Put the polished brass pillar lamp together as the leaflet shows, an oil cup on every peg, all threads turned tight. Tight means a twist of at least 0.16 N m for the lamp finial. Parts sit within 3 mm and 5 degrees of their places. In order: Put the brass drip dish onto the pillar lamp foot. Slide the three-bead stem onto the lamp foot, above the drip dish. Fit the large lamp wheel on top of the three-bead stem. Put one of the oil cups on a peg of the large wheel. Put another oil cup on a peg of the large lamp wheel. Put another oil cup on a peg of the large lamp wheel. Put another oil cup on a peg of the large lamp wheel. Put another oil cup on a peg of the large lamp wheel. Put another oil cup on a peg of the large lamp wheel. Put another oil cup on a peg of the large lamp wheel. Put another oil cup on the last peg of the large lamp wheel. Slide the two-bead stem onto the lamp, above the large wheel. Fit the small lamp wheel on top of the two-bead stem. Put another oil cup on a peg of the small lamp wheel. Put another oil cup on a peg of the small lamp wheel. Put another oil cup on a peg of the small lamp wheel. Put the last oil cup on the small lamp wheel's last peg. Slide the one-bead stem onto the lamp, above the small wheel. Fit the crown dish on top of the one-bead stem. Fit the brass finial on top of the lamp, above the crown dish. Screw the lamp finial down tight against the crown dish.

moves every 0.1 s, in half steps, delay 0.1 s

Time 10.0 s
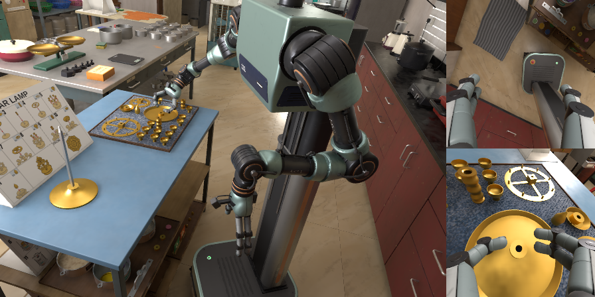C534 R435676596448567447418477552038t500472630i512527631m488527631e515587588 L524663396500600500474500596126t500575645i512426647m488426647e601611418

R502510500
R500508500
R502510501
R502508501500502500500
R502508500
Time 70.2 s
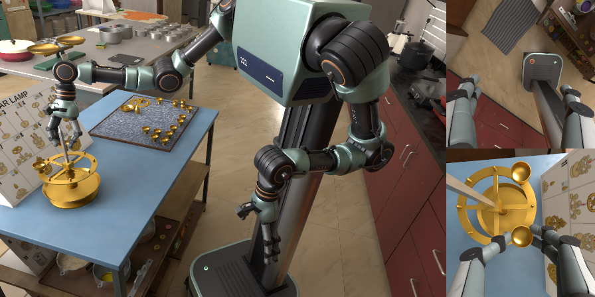C534 R380648462494595470403502526027t500478645i512522647m488523647e460595503 L537655384500600500457500590126t500575645i512426647m488426647e608602420

R502510502500500500500
R502506502
R502500500
hold
hold
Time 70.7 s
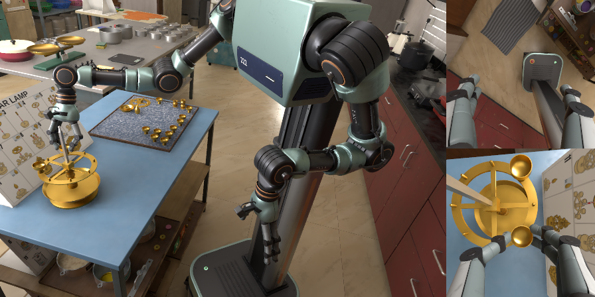C534 R380650462494595470403502526027t500478645i512522647m488523647e460595503 L537655384500600500457500590126t500575645i512426647m488426647e608602420

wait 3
R502498502
hold
hold
R502496502500498500500t500507498i500494498m500494498
R502496502500496500500t500502500i500498500m500498500
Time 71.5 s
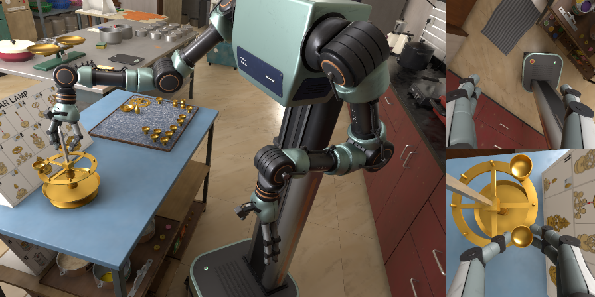C534 R380650462494595470403502525027t500478645i512522647m488523647e460595503 L537655384500600500457500590126t500575645i512426647m488426647e608602420

R502496500500496500500t500499500i500501500m500501500
R502492500500496500500t500498500i500502500m500503500
R504470504500502500500t500497500i500503500m500504500
R507450514500510498500t500496500i500504500m500504500
R515466543500520494500t500493500i500507500m500506500
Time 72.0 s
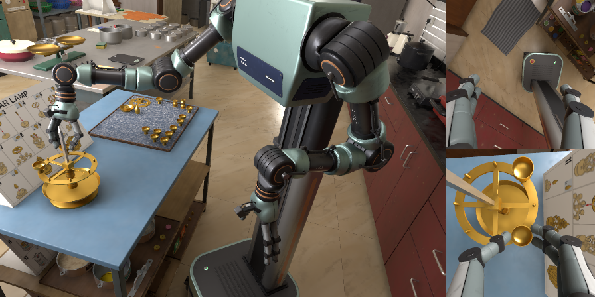C534 R381646463494595470403502525033t500475646i512525647m488526647e460595505 L537655384500600500457500590126t500575645i512426647m488426647e608602420

R523494575499530488500m500504500
R531514602499540482500
R534522616499546482500
R536524622501550482500
R536524622503550482500
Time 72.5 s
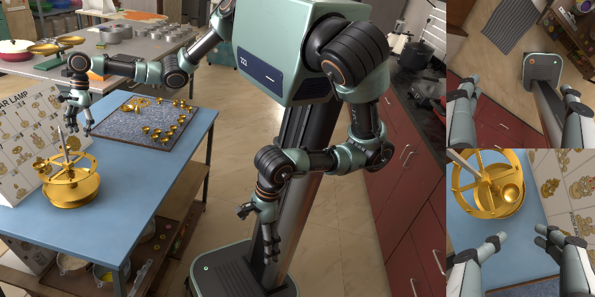C534 R388647488497596471419514557045t500469646i512531647m488530647e467597528 L537655385500600500457500590126t500575645i512426647m488426647e608602420

R536524620503550484500
R536524622505552486500
R536522622505550488500
R536520618505548490500
R538522620507550491500
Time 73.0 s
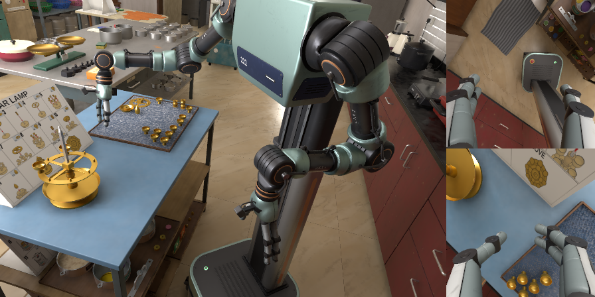C534 R397654521498597476457520588045t500468646i512531647m488531647e477588554 L537655385500600500457500590126t500575645i512426647m488426647e608602419

R538522622510552493500
R536518618510550493500
R536518618512548495500
R538518620514550497500
R538518620514548499500
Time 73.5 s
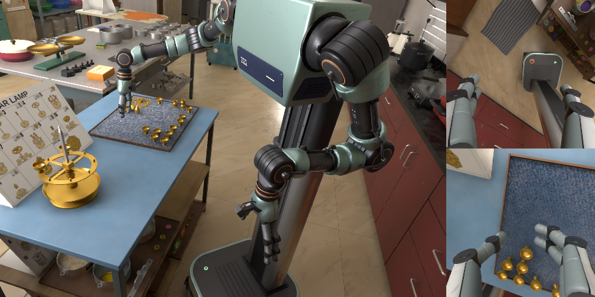C534 R407661555495599488505513599045t500468646i512531647m488531647e485573570 L537654385500600500457500590126t500575645i512426647m488426647e608602419

R538516622514548503500
R538514622514548505500
R538512622514546505500
R536510622515544507500
R536506620517544509500
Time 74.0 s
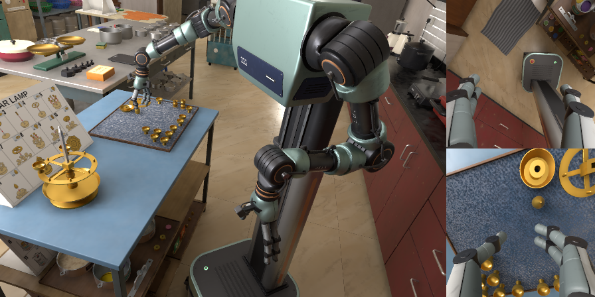C534 R417665590489599504548502588045t500468646i512531647m488531647e487561577 L537654385500600500457500590126t500575645i512426647m488426647e608602419

R538504620517542511500
R538498618515538515500
R538494616515536515500
R530492596513530513500
R523496575511522511500
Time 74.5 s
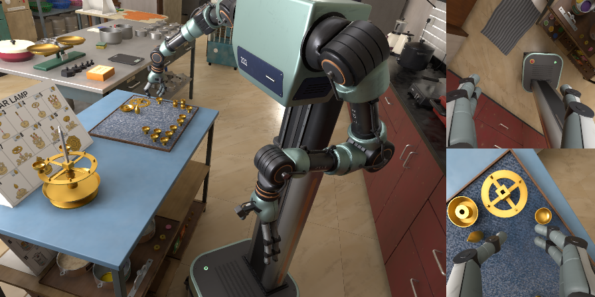C534 R426666623482596523577499564045t500468646i512531647m488531647e491560578 L537654385500600500457500590126t500575645i512426647m488426647e608602419

R513512541507512508500
R505524512
R502520500
R502506498
hold
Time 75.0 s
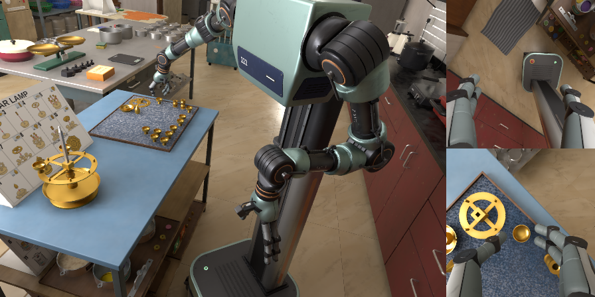C534 R428670631480594527582501558045t500468646i512531647m488531647e492568576 L537654385500600500457500590126t500575645i512426647m488426647e608602419

hold
hold
hold
hold
R500496496
hold
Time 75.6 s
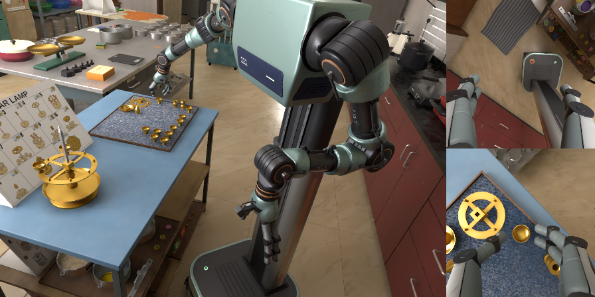C534 R428670631480594528582500558045t500468646i512531647m488531647e492568576 L537654385500600500457500590126t500575645i512426647m488426647e608602419

hold
R502498498
hold
R502506498t500506500i500494500m500495500
R504524500
R506534500502500498500t500506500i500494500m500495500
R504534498t500506500i500494500m500495500
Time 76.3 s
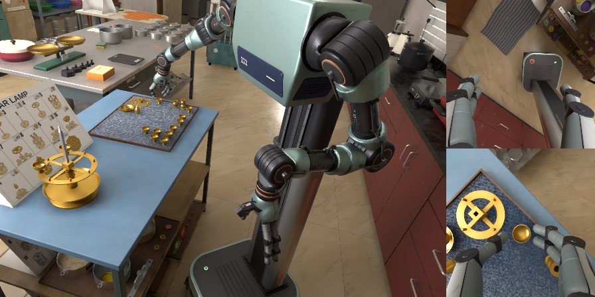C534 R429674631481594528582500558035t500474646i512526647m488526647e490574572 L537654385500600500457500590126t500575645i512426647m488426647e608602419

R502524496t500506500i500494500m500495500
Rt500501500i500494500m500495500
Ri500499499m500495500
Rm500495500
Rm500498500
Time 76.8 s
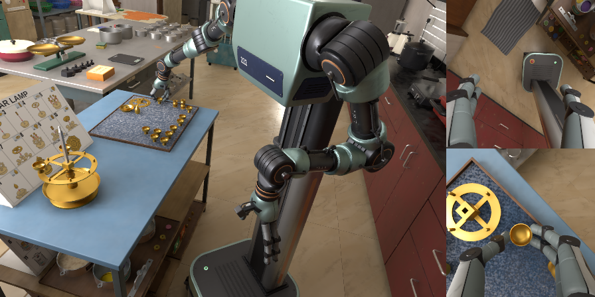C534 R429678631481594528582499558029t500475646i512523647m488520647e488578569 L537655385500600500457500590126t500575645i512426647m488426647e608602419

Rt500506498i500495499m500498499
Rt500510497i500492498m500496498
Rt500509497
Ri500493499
Rm500495499
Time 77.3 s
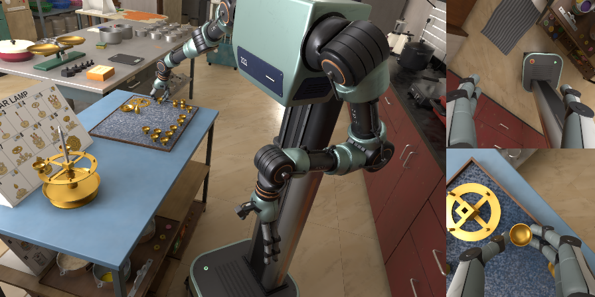C534 R429678631481594528582499558027t500477646i512523647m488520646e488578569 L537654385500600500457500590126t500575645i512426647m488426647e608602419

hold
R502486500i500492498
R500470500
R494454498m500494498
R480442497t500508498
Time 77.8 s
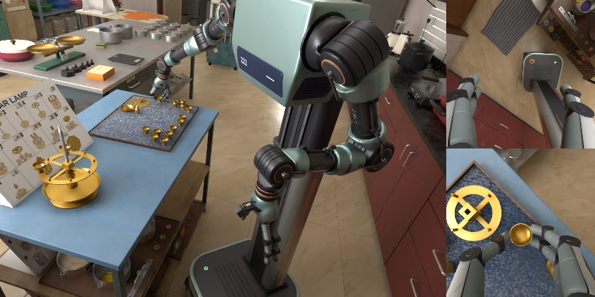C534 R428674631481594529582499558027t500477645i512523647m488520647e491572573 L537654385500600500457500590126t500575645i512426647m488426647e608602419

R460442499i500491498
R444456498
R431464491t500509497
R426466479
R423462459
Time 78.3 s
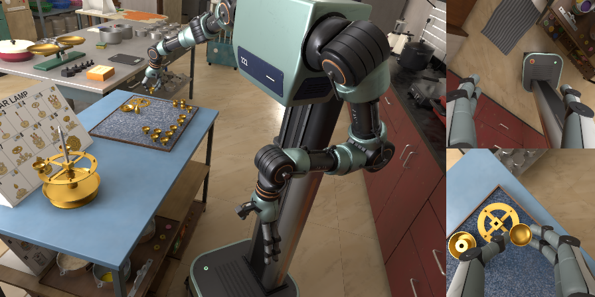C534 R414662630481594528582499558027t500477646i512522647m488519646e481571570 L537654385500600500457500590126t500575645i512426647m488426647e608602419

R427460431i500491497m500494498
R440460408t500510497
R461466396
R476472383
R488476375
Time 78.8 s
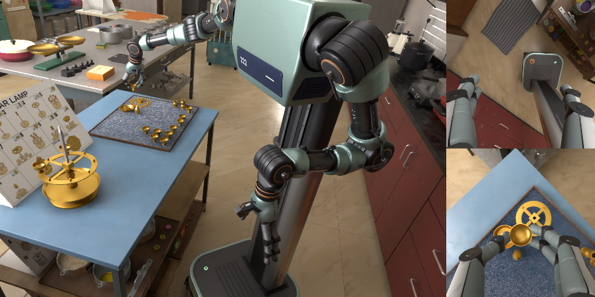C534 R398652607481594529582499558026t500477646i512522647m488519646e481567571 L537655385500600500457500590126t500575645i512426647m488426647e608602419

R495480370
R501482366
R505484363498496500500
R509486365498484500500
R511486365498464500500
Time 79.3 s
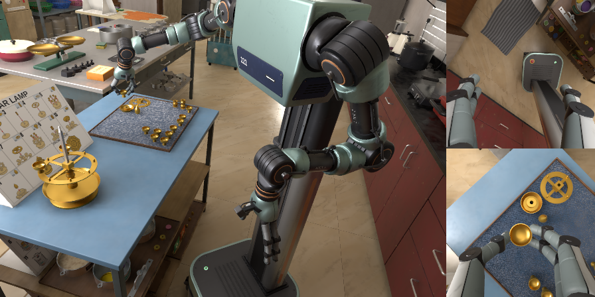C534 R397648571480594528580499560026t500477646i512522647m488519646e483569571 L537655385500600500457500590126t500575645i512426647m488426647e608602419

R515486367498444500500
R517486369498430500500
R515488371498426500500
R514488373500428500500
R514488377500432500500
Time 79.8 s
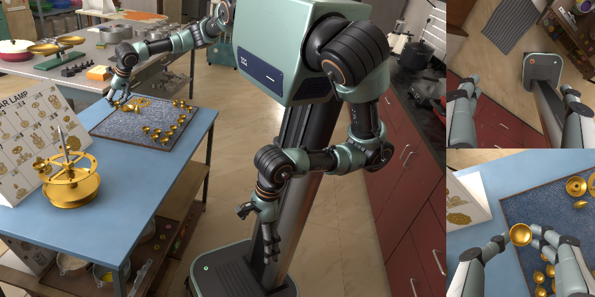C534 R400645535468594512534500594026t500477646i512522647m488519646e486579567 L537654385500600500457500590126t500575645i512426647m488426647e608602420

R512490387498436500500
R513490391498438500500
R513490397500442500500
R511490401500444500500
R510490403500446500500
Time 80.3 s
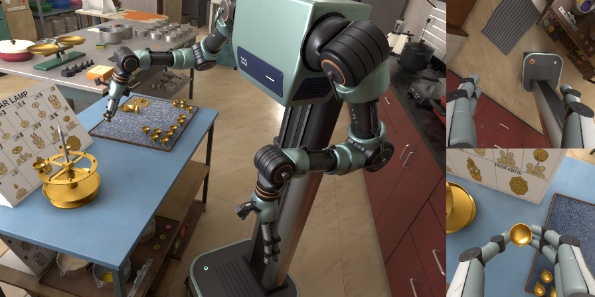C534 R403643504467594492475500597026t500477646i512522647m488519646e488597551 L537654385500600500457500590126t500575645i512426647m488426647e608602420

R510490403500446500500
R512490403498446500500
R510490403498446500500
R510490403500444500500
R509490399500442500500
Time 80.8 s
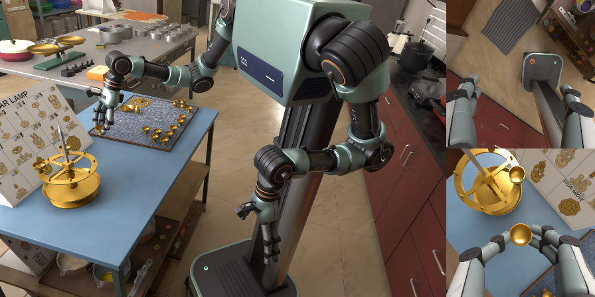C534 R405640476476594476430500572026t500477646i512522647m488519646e485608526 L537655384500600500457500590126t500575645i512426647m488426647e608602420

R509490399500444500500
R509488395500442500500
R509490399500442500500
R508494405500446500500
R505508425500456500500
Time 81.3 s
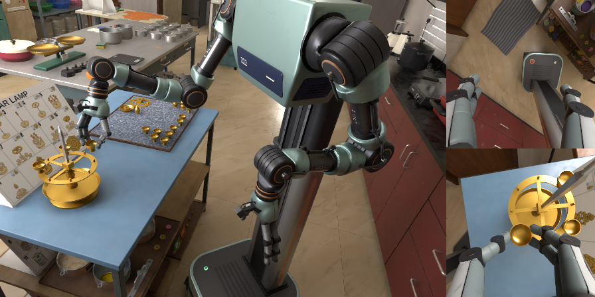C534 R408638446494594466402501521026t500477646i512522647m488519646e480608498 L537655384500600500457500590126t500575645i512426647m488426647e608602420

R505532456500474502500
R505540484
R504520498498498500500
hold
hold
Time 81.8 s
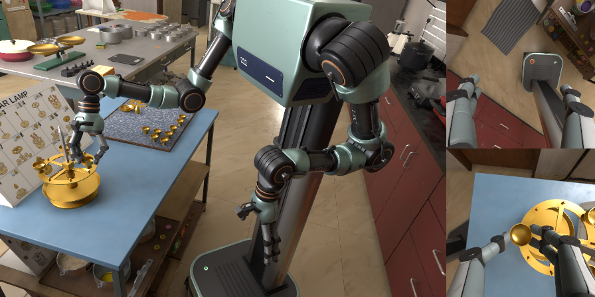C534 R409645440498594466400501508026t500477646i512522647m488519646e480607493 L537655384500600500457500590126t500575645i512426647m488426647e608602420

R500498502
hold
hold
R502498504
hold
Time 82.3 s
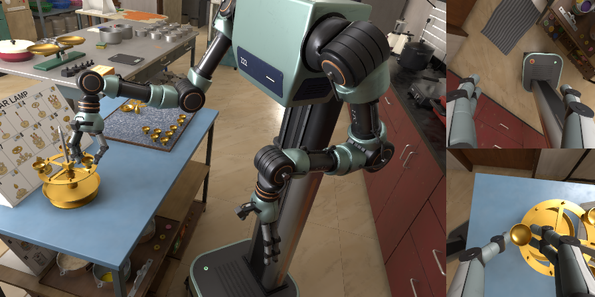C534 R408645440498594465400501509026t500477646i512522647m488519646e480607493 L537655384500600500457500590126t500575645i512426647m488426647e608602420

hold
hold
R500508500
R498516500500500502500
R498518500
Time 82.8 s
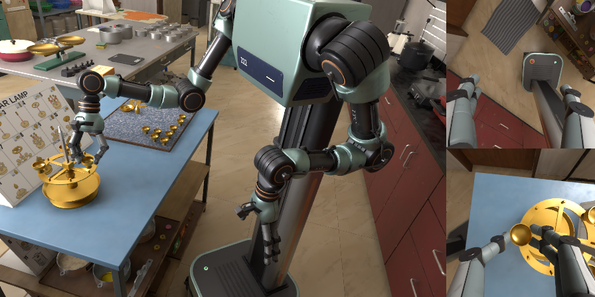C534 R408647440497594466400500509026t500477646i512522647m488519646e480608494 L537655384500600500457500590126t500575645i512426647m488426647e608602420

R500516500
R502512500
R502512502
hold
hold
